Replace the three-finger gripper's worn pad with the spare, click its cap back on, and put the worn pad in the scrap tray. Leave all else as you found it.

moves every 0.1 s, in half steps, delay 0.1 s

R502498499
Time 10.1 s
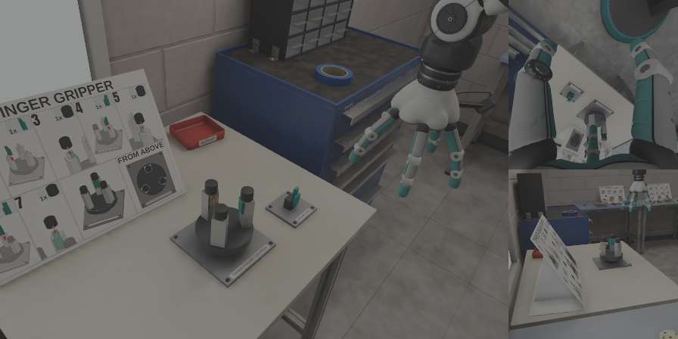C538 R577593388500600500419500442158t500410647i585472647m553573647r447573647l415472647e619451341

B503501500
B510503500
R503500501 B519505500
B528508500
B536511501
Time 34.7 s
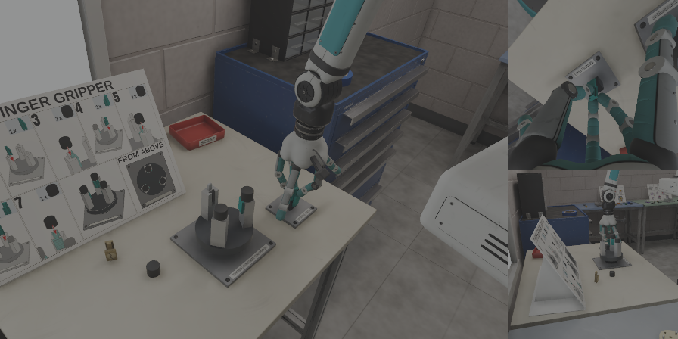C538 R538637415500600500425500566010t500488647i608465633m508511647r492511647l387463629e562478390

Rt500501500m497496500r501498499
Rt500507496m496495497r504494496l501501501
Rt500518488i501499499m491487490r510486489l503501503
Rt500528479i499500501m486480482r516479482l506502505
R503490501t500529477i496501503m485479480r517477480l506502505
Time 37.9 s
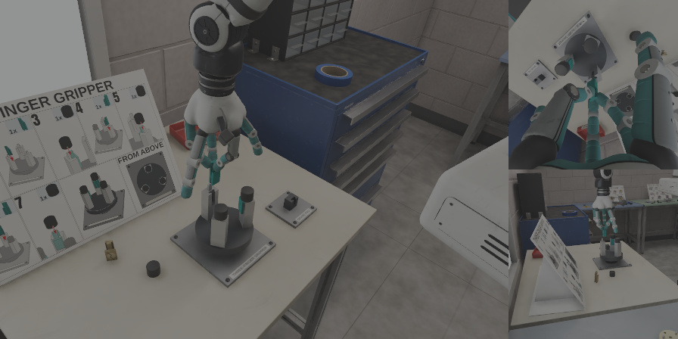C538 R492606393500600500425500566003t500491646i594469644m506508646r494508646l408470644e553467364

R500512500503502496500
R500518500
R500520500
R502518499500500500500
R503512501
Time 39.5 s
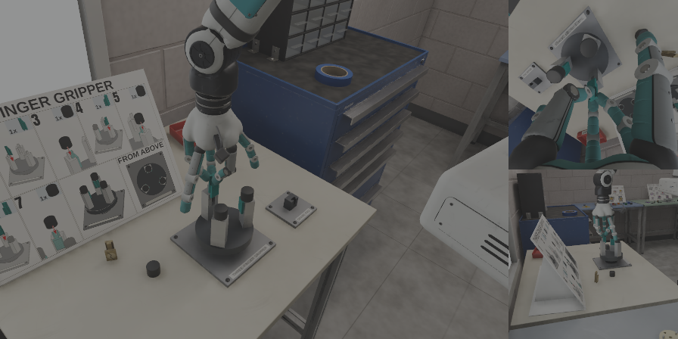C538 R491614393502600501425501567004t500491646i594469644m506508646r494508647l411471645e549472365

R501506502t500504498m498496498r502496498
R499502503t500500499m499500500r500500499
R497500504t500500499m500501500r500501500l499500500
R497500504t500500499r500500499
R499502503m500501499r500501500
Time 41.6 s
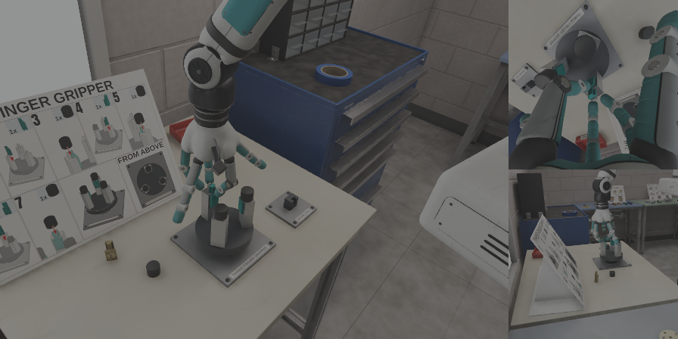C538 R491620393502600501425501567029t500476646i611464631m513518647r487518647l389464631e546477367

R497460495500504500500
R491448487500508500500
R477444469500518500500
R462446452500528500500
R450460442501534502500
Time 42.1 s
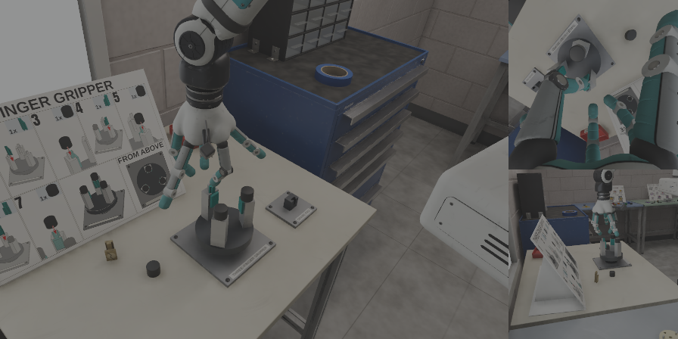C538 R486608388502600501433500574037t500473646i612464630m515522647r484521647l389464631e549471363

R446480435499536503500
R446508435498536501500
R449532441500534500500
R458554450501534502500
R468570460499536503500
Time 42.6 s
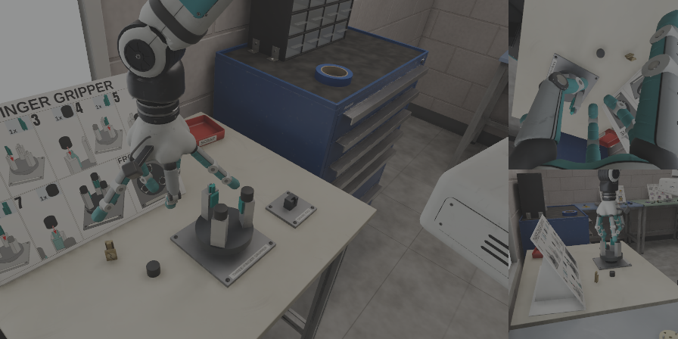C538 R471610372502600501461500592037t500473646i612464630m515522647r484522647l389464631e543475354

R479580473499536503500
R486584482499536503500
R495578489499532503500
R498568492499526503500
R500550496499516503500
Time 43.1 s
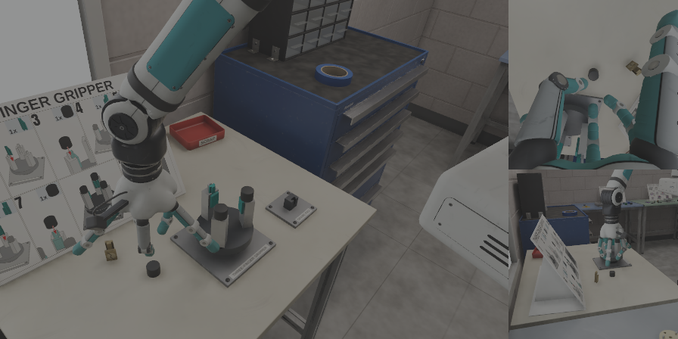C538 R466632366501600500493500600037t500473646i612464630m515522647r484522647l389464631e533491352

R502536499501508502500
R502524499501504502500
R502514499
R504506498
hold
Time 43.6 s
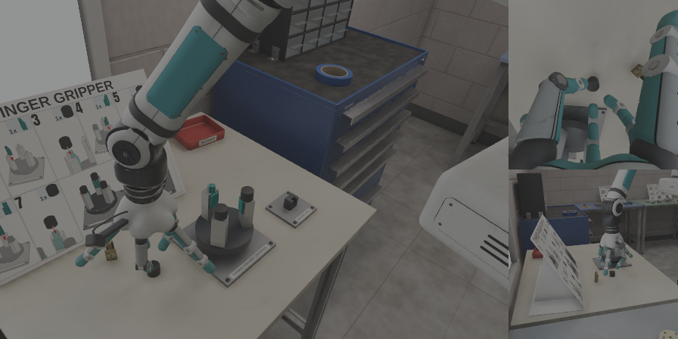C538 R466641365500600500500500600037t500473646i612464630m515522647r484522647l389464631e530499353

hold
R503496501
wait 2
R502504499
R502512499
R504522500
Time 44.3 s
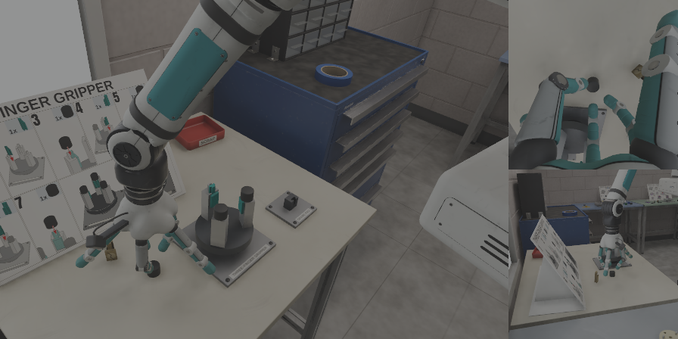C538 R466642365500600500500500600037t500473646i612464630m515522647r484522647l389464631e530499353

R504530500
R503528501
R502522499t500501500i501499499m499498500r501498500
R502514499t500504500m497496500r503496500
R502508499t500504500m497496500
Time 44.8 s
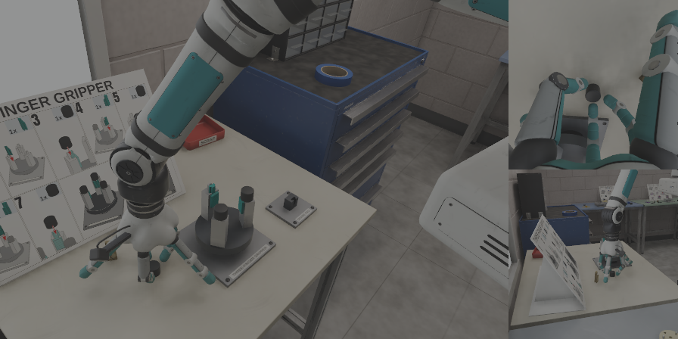C538 R466649365500600500500500600036t500474646i612464630m515521647r484521647l389464631e528505353

Rt500504500m497495500r504496500
Rt500504500m497495500r504495500
Rt500504501m497495500
Rt500504500m497495499r503495499
Rt500501500m499499499r501498499
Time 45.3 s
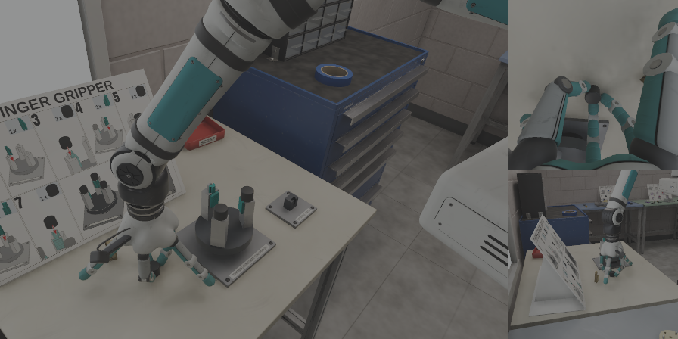C538 R466650365500600500500500600023t500479647i612463629m511515647r489515647l389464631e528506353

Rt500508496i499501501m495494496r505493496l500500499
Rt500516491i496501503m491488492r509488492l502501502
R504490500t500522486i493502506m488484488r512484488l505502504
R504480500i494502505m489485489l506502505
R503462501i494502505m489484489r512484489l506502505
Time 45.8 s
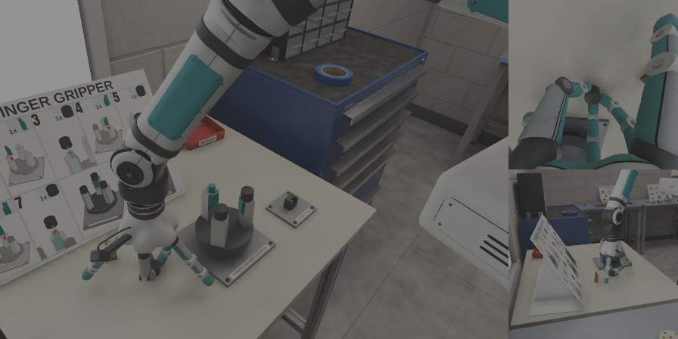C538 R466649365500600500499500600019t500481646i608465633m509514646r490514646l393465635e528506353

R503446501t500520488i494502505l506502505
R507428505i494502504
R512414510i494502504
R519408519
R528408528i495502503m490484489
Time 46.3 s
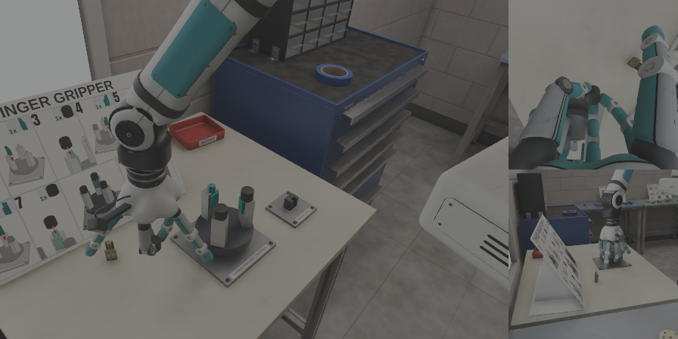C538 R468631367500600500499500600019t500481646i599468640m509514646r490514647l400467640e532492353

R539418541
R548430550i495502503
R556446561
R561462565
R559482562i498501501
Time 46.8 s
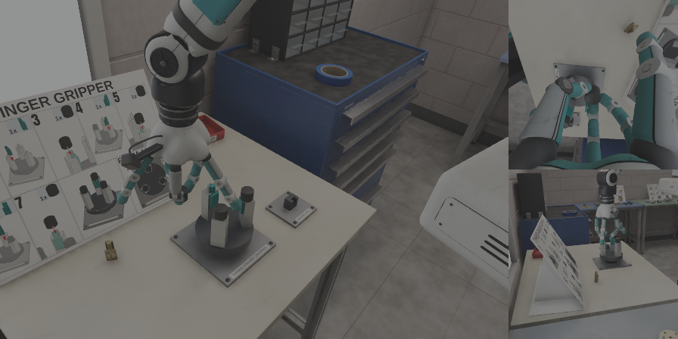C538 R480612381500600500499500600018t500481646i594470643m510514646r490514647l400467640e544474358

R551498555
R539506541
R527510527i498500501
R519510515
R511510508
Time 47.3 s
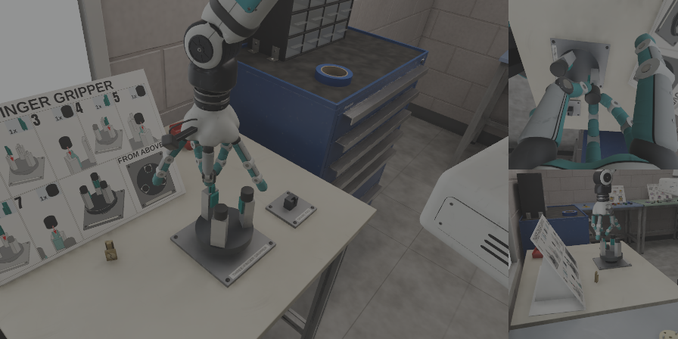C538 R490613392500600500499500600018t500481646i591470644m510514646r490514647l400467640e550471365

hold
R503500501
hold
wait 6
R503500501498500501500
R503502501
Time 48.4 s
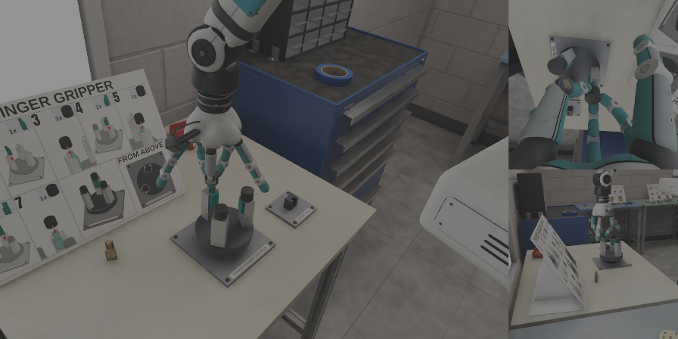C538 R491614393500600500500500600018t500481646i590470645m510514646r490514647l400467640e549472366

R503504501
R503506501499500498500
R504506500
R504504498
R502504499
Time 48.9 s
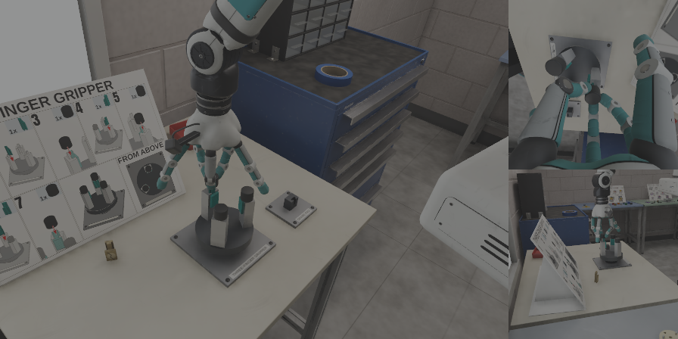C538 R491616393501600499500501600018t500481646i590470645m510514646r490514647l400467640e549473367

R502504499r511483489
R503502501
hold
hold
hold
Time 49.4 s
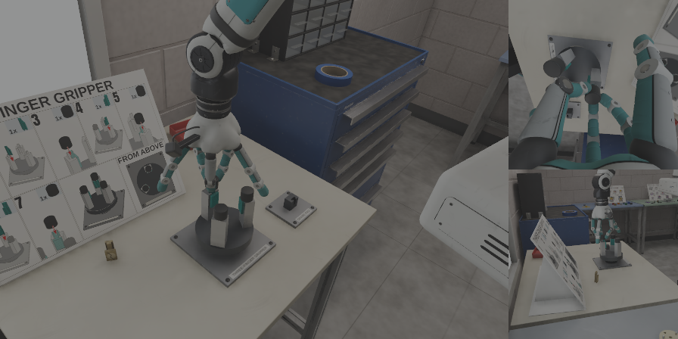C538 R491617393501600499500501600018t500481646i590470645m510514646r490514647l400467640e548474367

R502504499
R502512499
R502514499
R502512499
R504510500
R504510500
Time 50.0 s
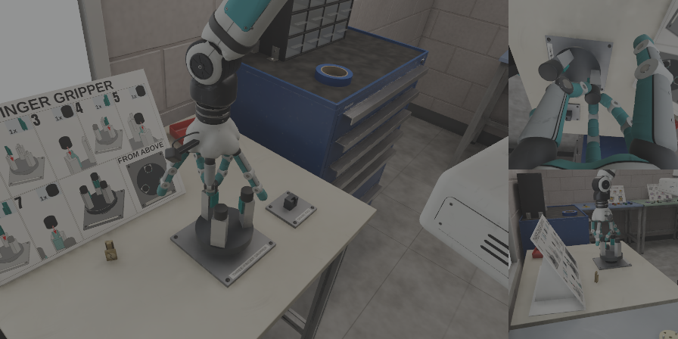C538 R491620393501600499500501600018t500481646i590470645m510513646r490514647l400467640e547476368

R504514500m491484490r511483488
R504516498
hold
Rm489485490r512485489
R504508498
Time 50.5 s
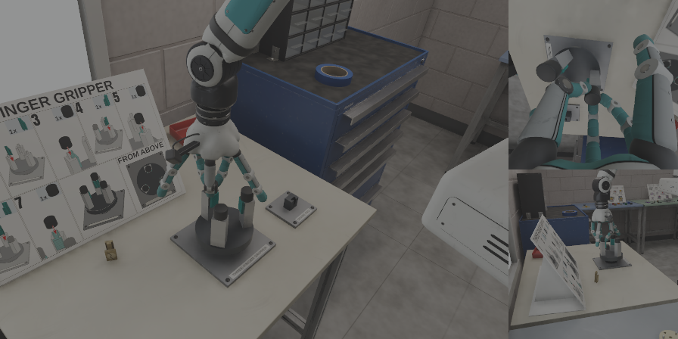C538 R491620394500600499500501600018t500481646i590470645m510513646r490513646l400467640e546477368

R504500498
R504494498
R504490498
R504490498
hold
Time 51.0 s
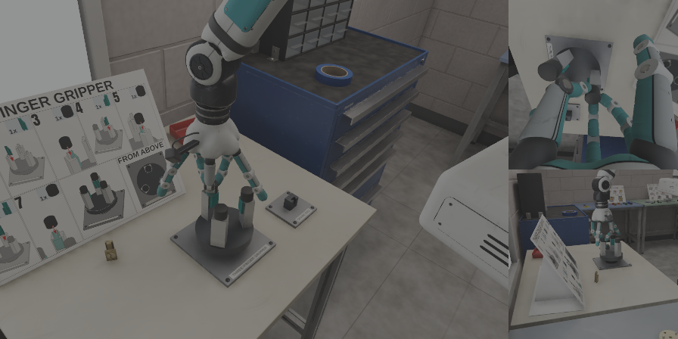C538 R491620393501600499500501600019t500481646i590470645m510514646r490514647l400467640e547476367

Rm488483488r511483488
hold
Rt500515492m491487492r509487492
Rt500505498m497496498r503496498
Rt500500499m500501500r500501500
Rt500500499
Rt500499499m500500499r500500499
Rm500500499r500500499
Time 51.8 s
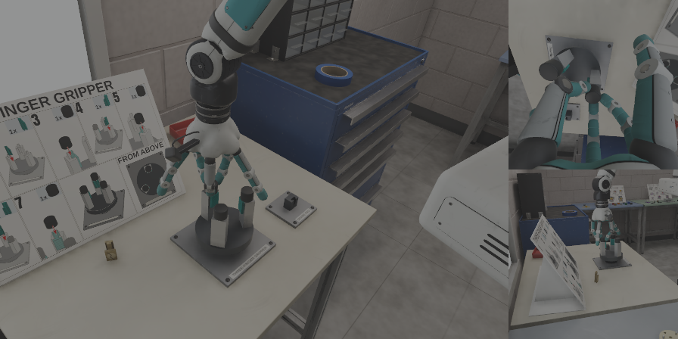C538 R491619393501600499500501600023t500480646i590470645m511516647r489516648l400467640e547476367

Rt500497500m502501499r499502499
Rt500494500i507498496m505506499r495506499l496499497
Ri513496492l494498495
Ri513496492m503504500r496504500l491497492
Rt500500501i513496491
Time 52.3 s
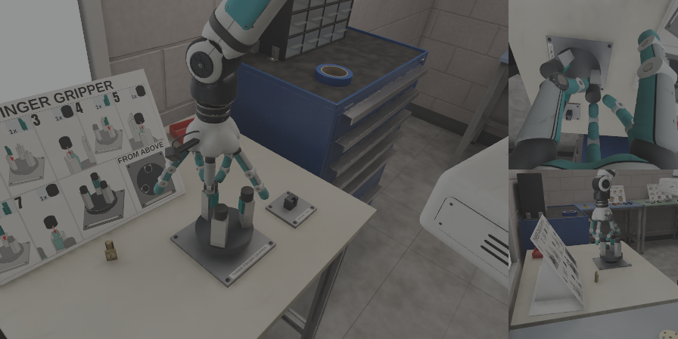C538 R491619393501600499500501600035t500474646i598468640m515521646r485521646l397466637e547476367

R503490501i511497491l493498494
R503480501i509497492m500499500r501499500l494498495
R502468499t500503500m498496500r503497500
R498458496t500506499
R484460490500496500500t500506500m497497500r502496500
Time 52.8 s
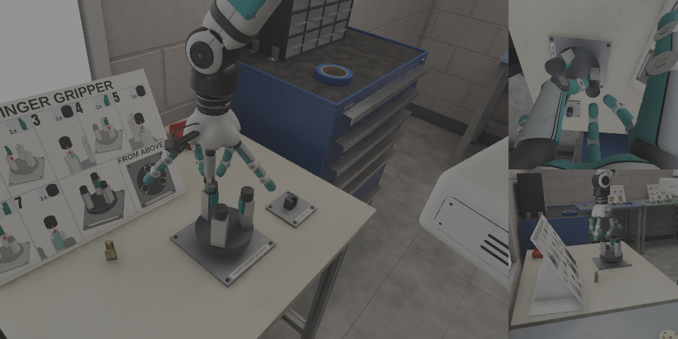C538 R490614393501600499500501600033t500476647i612464630m515519646r486520646l387463629e549473367

R468470481500494500500t500501500m499500500r500499500
R447486471500490500500t500505498i499501502m497496498r503495498l502501502
R430500464501484502500t500501500i501500500m500499500r501499500l501500500
R422512462501482502500t500502499m499499499r501499499l501500500
R418520459500480500500t500508496i498501502m496495497r504495497l503501503
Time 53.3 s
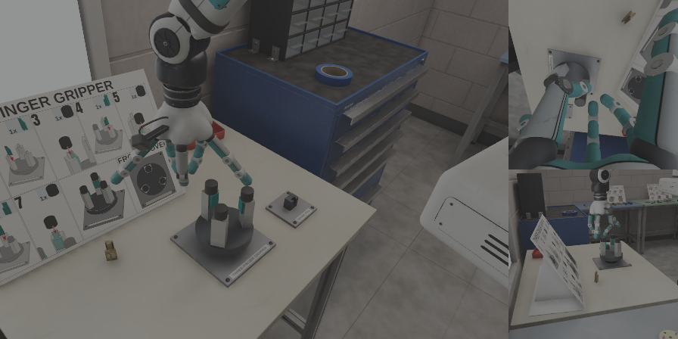C538 R476610386500600500489501599023t500481646i613464630m512516646r488516646l388464630e546474362

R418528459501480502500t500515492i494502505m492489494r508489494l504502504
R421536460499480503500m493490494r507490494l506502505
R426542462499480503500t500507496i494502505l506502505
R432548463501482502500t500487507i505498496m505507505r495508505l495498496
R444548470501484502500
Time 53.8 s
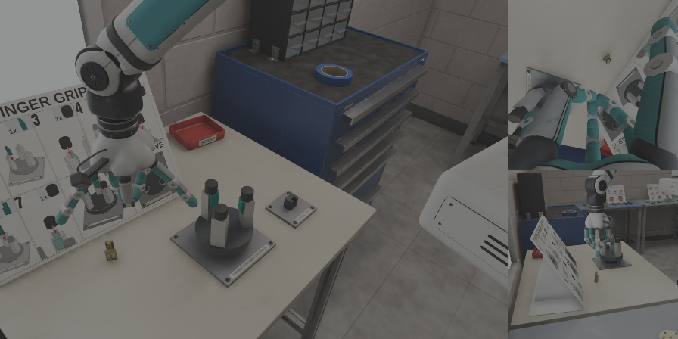C538 R454620375501600500471500596001t500495639i607466635m507507641r493507641l394466635e533492357

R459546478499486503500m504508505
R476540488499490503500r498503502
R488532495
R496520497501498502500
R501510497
